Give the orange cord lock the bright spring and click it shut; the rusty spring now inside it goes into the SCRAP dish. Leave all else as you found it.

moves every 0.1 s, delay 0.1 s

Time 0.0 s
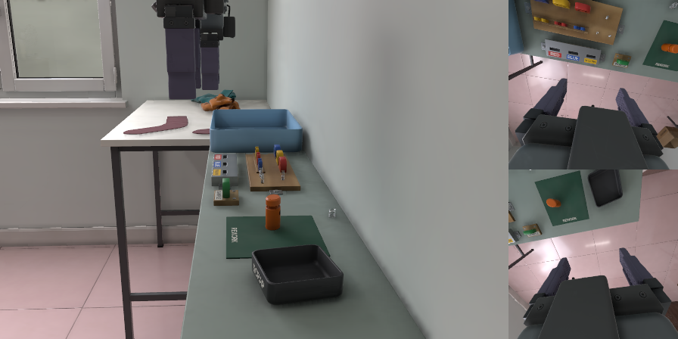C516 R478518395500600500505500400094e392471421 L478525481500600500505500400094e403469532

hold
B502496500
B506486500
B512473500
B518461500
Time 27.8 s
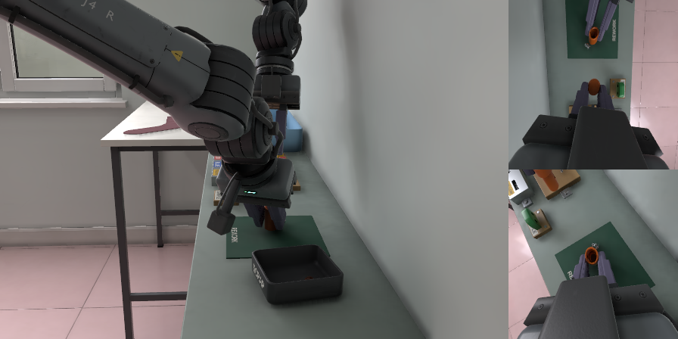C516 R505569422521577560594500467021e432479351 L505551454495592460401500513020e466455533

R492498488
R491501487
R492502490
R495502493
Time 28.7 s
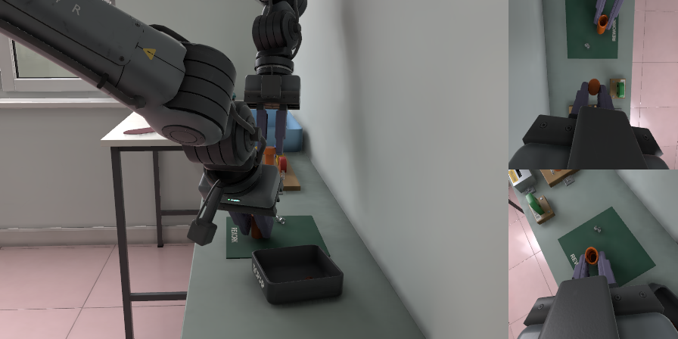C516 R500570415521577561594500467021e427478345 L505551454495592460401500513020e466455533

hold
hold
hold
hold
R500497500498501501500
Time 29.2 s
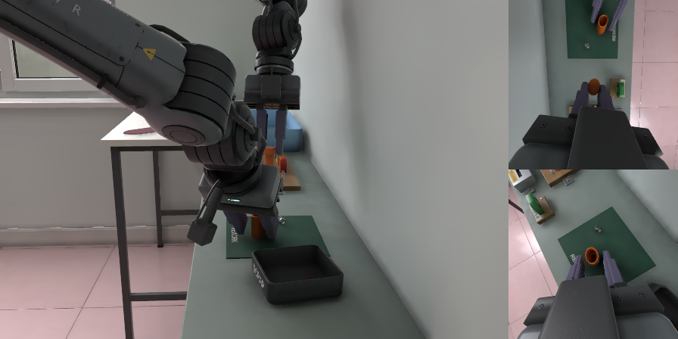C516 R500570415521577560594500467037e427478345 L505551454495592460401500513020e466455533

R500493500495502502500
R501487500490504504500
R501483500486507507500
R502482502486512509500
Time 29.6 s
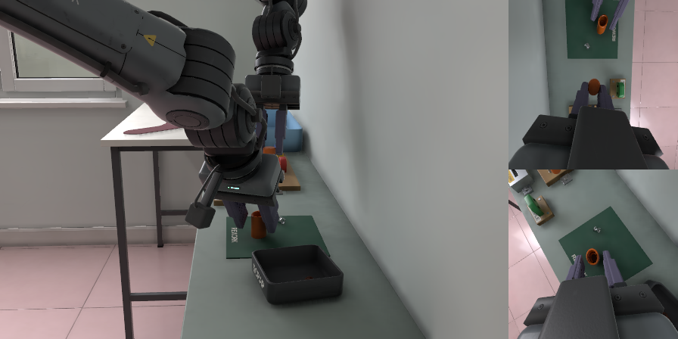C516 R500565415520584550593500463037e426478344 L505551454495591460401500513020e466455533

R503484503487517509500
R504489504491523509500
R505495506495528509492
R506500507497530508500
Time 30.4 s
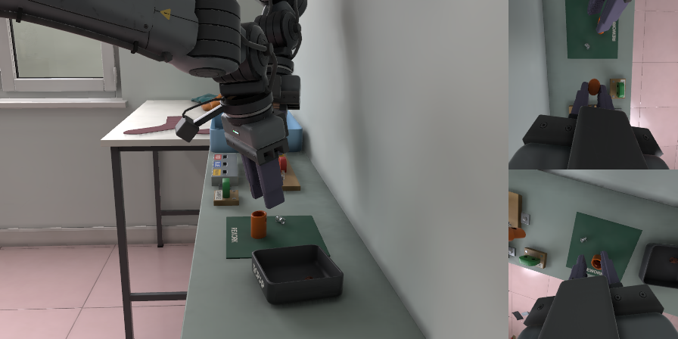C516 R504560419520596518542508410029e424484361 L505551454495592460401500513020e466455533

R508502506499533506500
R507502506498533507500
R507502507498532507500
R507502507499532506500
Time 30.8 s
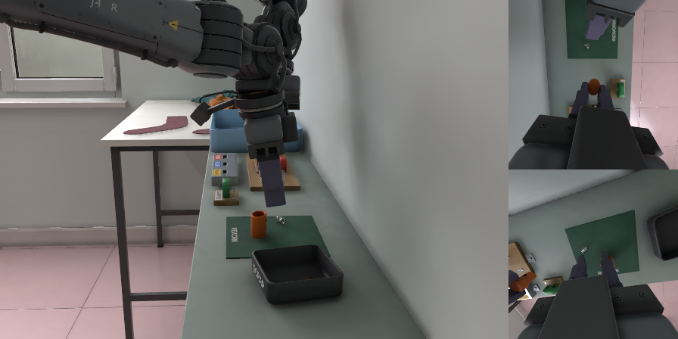C516 R507561422516599506492508401029e425485372 L505551454495592460401500513020e466455533

R506502506499531506500
R506501506499528506500
R505501505499523505500
R504501503499516503500
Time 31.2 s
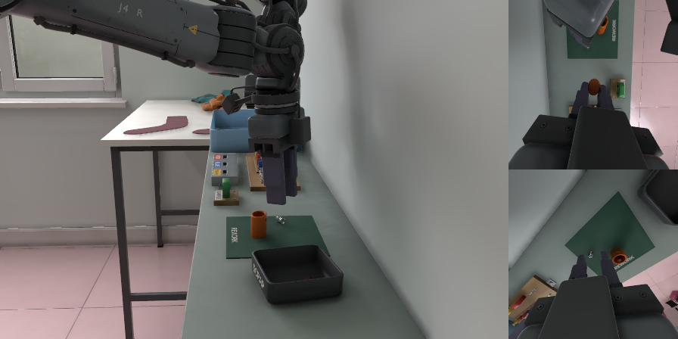C516 R510562425506600499443502418029e430485384 L505551454495592460401500513020e466455533

R502501502499509502500
R501500501499504501500
R500500500
hold
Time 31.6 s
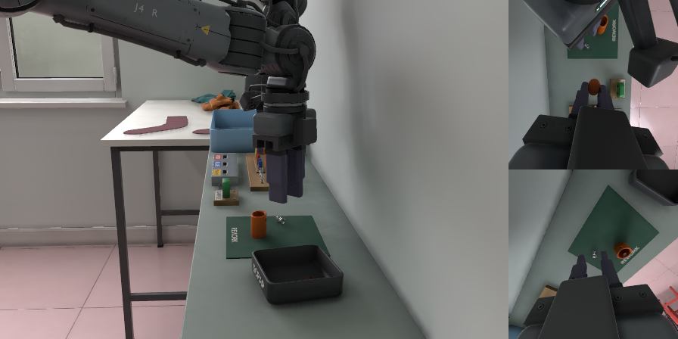C516 R511562426503600497433500426029e432484386 L505551454495592460401500513020e466455533

hold
hold
R500502500500501500500
R500506499500504500500
R500511499501507500500
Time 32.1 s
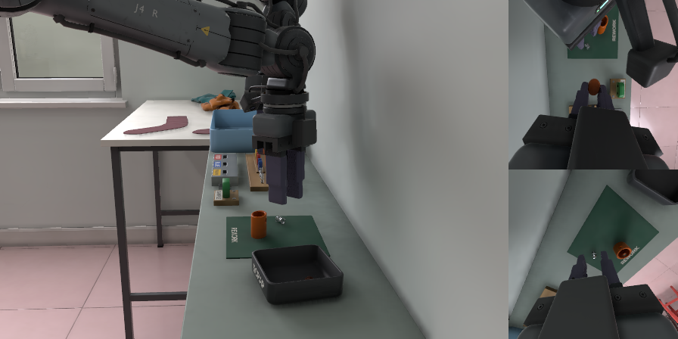C516 R510563426503600497431499428029e432484386 L505551454495592460401500513020e466455533

R500514499501510500500
R499516499500511500500
R500516499500510500500
R500511499500507499500
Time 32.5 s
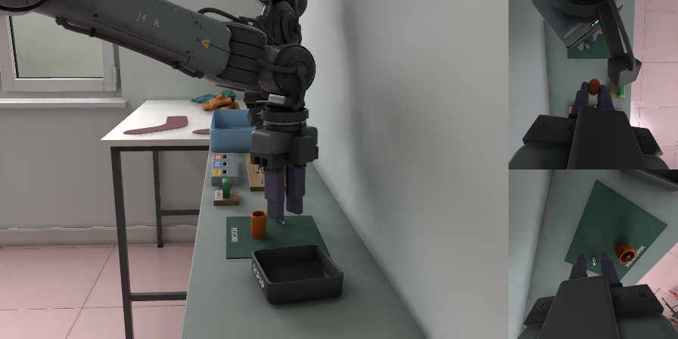C516 R510570425502600497421500439029e434484389 L505551454495592460401500513020e466455533

R500506499500505499500
R499504499
hold
hold
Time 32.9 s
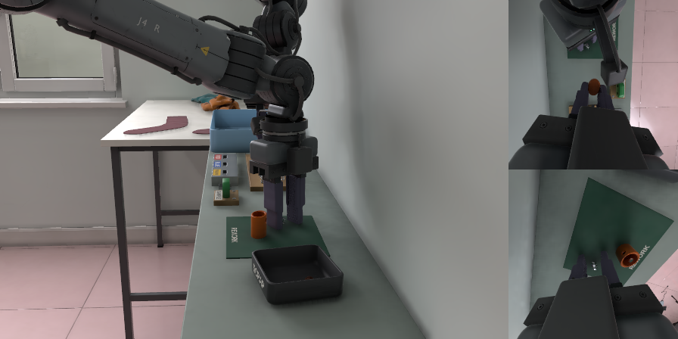C516 R510572425503600497418500443029e434484389 L505551454495592460401500513020e466455533

R500499500500500500471
hold
R500500500
hold
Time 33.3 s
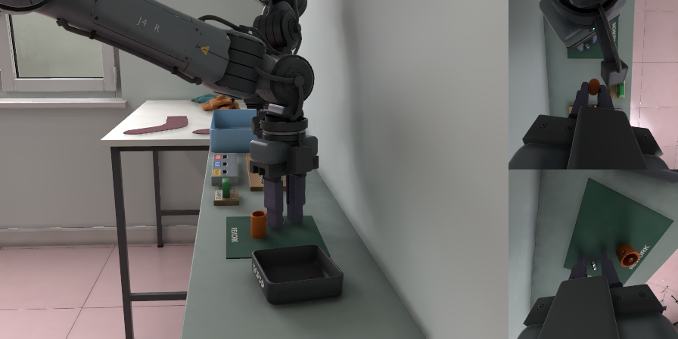C516 R510572425503600497418500443027e433484389 L505551454495592460401500513020e466455533

hold
hold
hold
hold
R500497500
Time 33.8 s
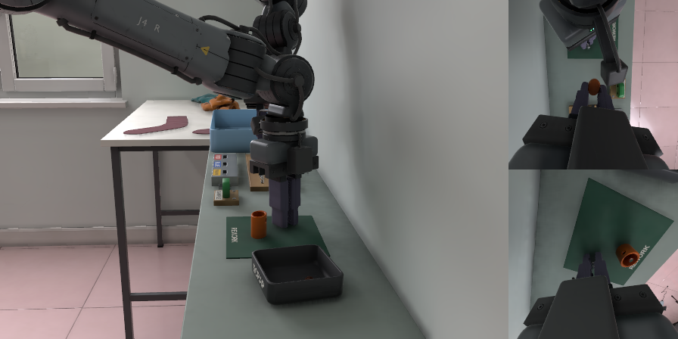C516 R510572425503600497418500443010e433484389 L505551454495592460401500513020e466455533

R500492500
R500486499500499498500
R499482499500497496500
R497483497500493491500
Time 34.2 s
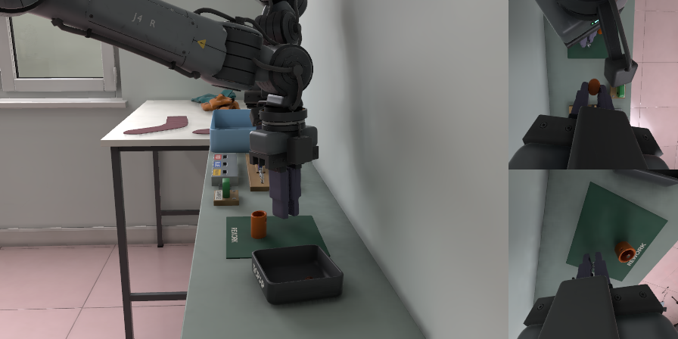C516 R510567425505600497419502442010e432484388 L505551454495592460401500513020e466455533

R497484496501489485500
R495488495501485480500e474502456
R495492495501482476500
R495494494502481474500
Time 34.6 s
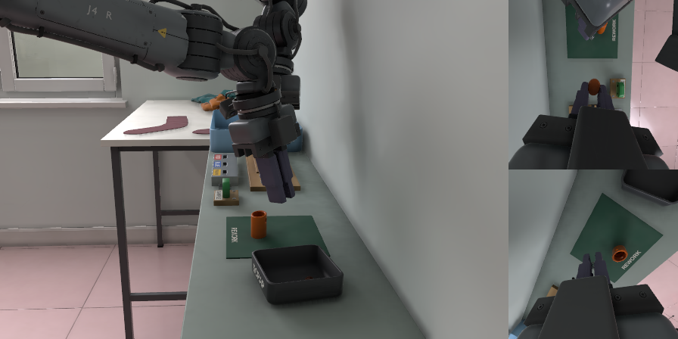C516 R509561423534594503438525425010e420485368 L505551454495591460401500513020e466455533

R494494495502482474500
R493494495499483475500
R494494495496484474500
R495495495492486474500
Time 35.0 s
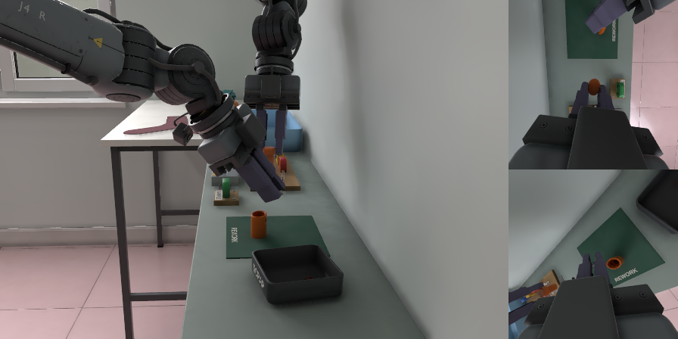C516 R506558420565574517474542413010e415481350 L505551454495591460401500513020e466455533

R495495495488489474500
R496495496487490473500
R496496496486491473500
R496496495486492473500
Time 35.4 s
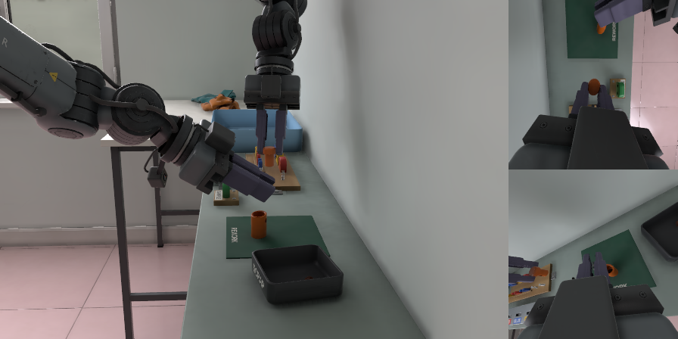C516 R504556418585549518502532405010e413481350 L505551454495592460401500513020e466455533

R496496496486492473500
R496496497487492476500
R497496497490493481500
R498498498493495487500
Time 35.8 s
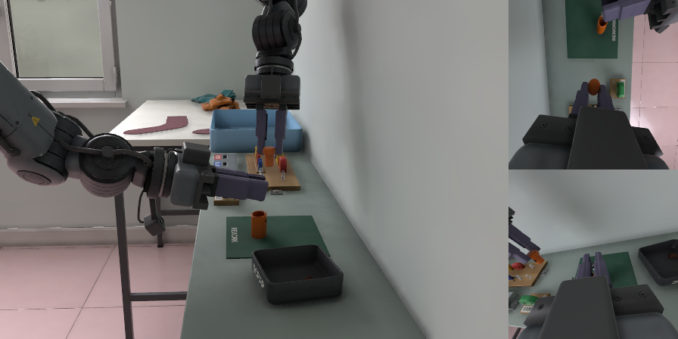C516 R502554416596515524523506403010e413484360 L505551454495592460401500513020e466455533

R498499499496497492500
R499500500498499496500
hold
hold
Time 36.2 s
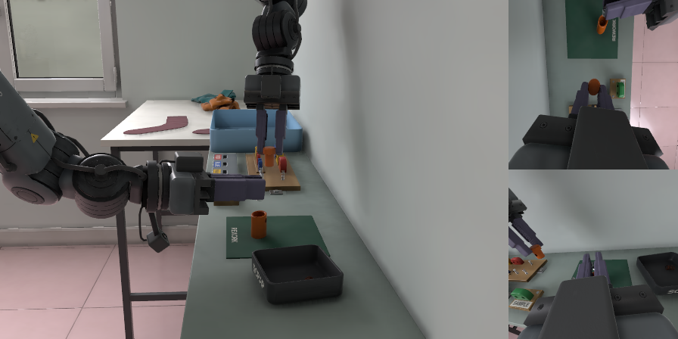C516 R501554416596509526526500403010e413485363 L505551454495592460401500513020e466455533

hold
R500500500
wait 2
R500501500
R500503500
R500506500
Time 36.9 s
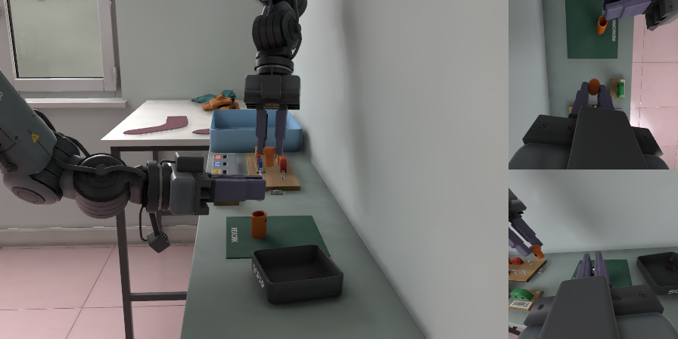C516 R501554416596509526526500403010e413485364 L505551454495592460401500513020e466455533

R500509500
R501510500
R501510500
R500507500
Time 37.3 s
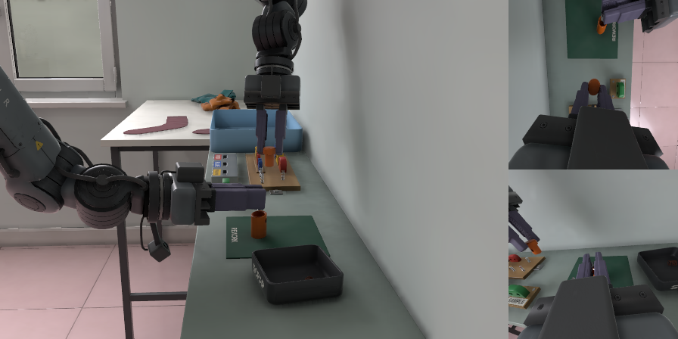C516 R502559416596509526526500403010e414486370 L505551454495592460401500513020e466455533

R500504499500500500527
hold
R500501500
hold
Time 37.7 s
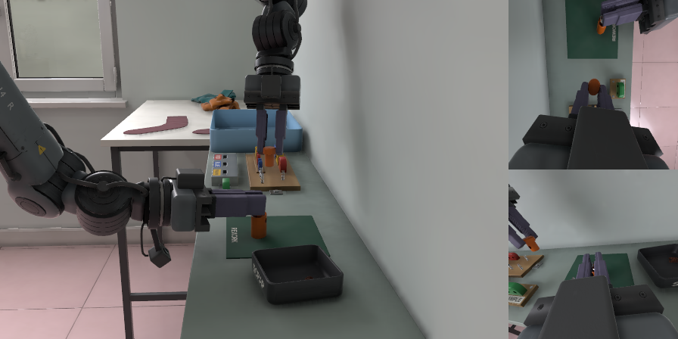C516 R502560416596509526526500403024e414486372 L505551454495592460401500513020e466455533

R500500500
hold
hold
hold
R501499500499498502500
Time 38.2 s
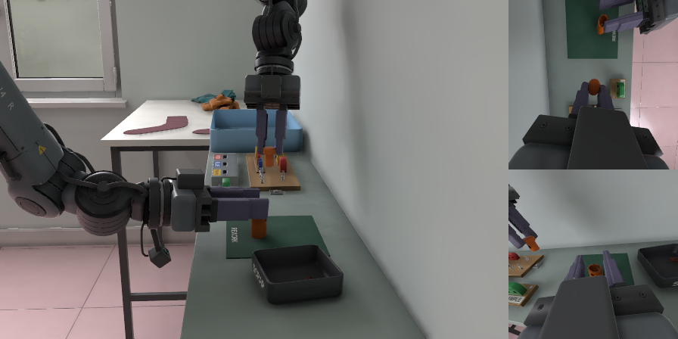C516 R502560416596509526526500403037e414486372 L505551454495592460401500513020e466455533

R501499500498495506500
R500499499495491511500e510489446
R499499499493486516500
R498499499491481520500 L500500497
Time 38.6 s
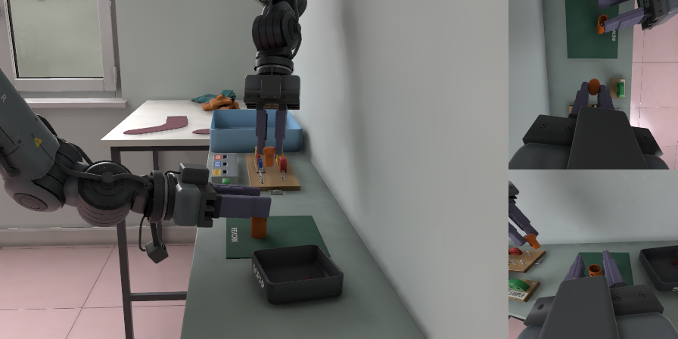C516 R502560416591522535536498407037e419481351 L505551454495592460401500513020e466455533

R498499500489477522500 L499500492500501500500
R498500500487474520500 L498501482501503500500
R498502500487473516500 L497501470502506500500
R498505499487472513500 L495502458503508499500
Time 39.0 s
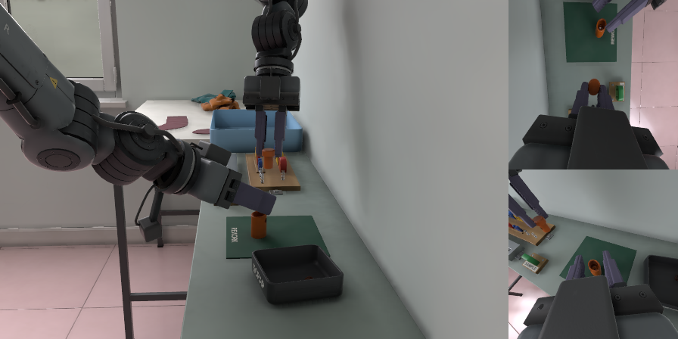C516 R501559416568551553562498422037e430470332 L505551449494592460401500515020e467456530

R498508498487471512500 L493502450503508499500
R499511498489474510500 L492504450503508499500
R500513498492480508500 L493506455503507499500
R499515500495486505500 L493508467502505499500
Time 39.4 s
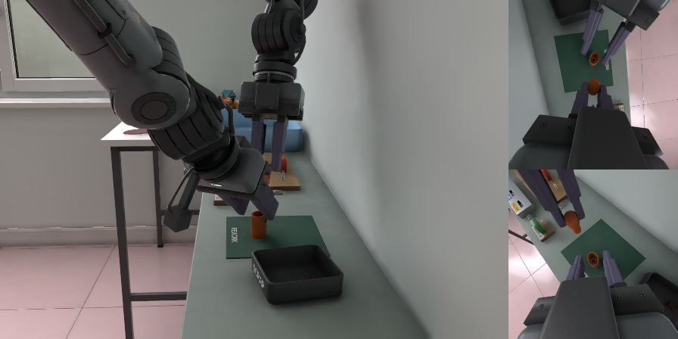C516 R500563415534571562588498453037e445461327 L503553429491593465404500527020e472457509

R500514500496491503500e517500512 L495508477
R500511501498495502500 L497507488500501500500
R501507500499498500463 L498505494
L499503498
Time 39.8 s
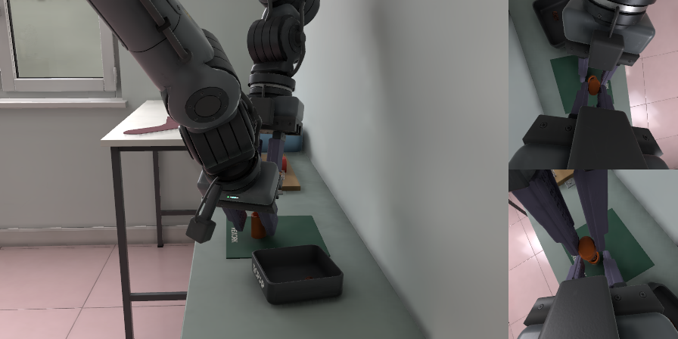C516 R500569414521576561595500468037e452461332 L501556417489594468405500532020e472457494

R499501501
hold
hold
hold
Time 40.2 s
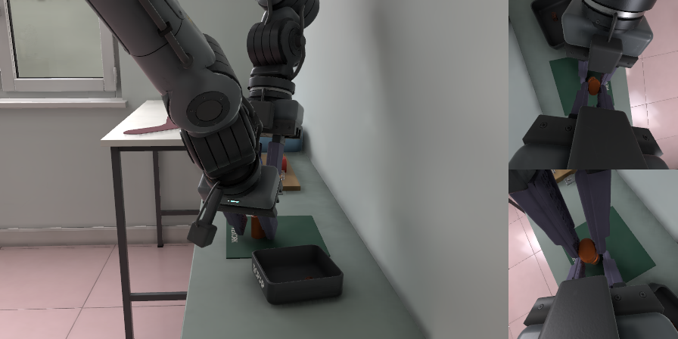C516 R500570415521576561595500468029e452461332 L500557417489594468405500532020e472457494

hold
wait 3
L500501500
L500502500
L500504500
